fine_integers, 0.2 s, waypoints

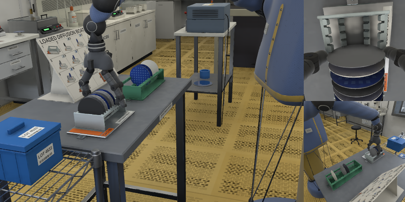R 812 171 83, 0 -1 -100, -87 48 0, 116, tips 0 -57 177, 15 59 179, -15 103 172. Base. Camera 629 1397 505, 0 -94 -34, -100 1 -4
81175,17117,8261,15942,-27057,93,11572,0,-5718,17717,1517,5925,17911,-1517,10284,17238,0,0,0

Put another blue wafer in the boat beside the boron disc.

81184,17123,8291,15940,-27059,97,10107,0,-5634,17715,1517,5889,17873,-1517,10312,17224,-2,0,3
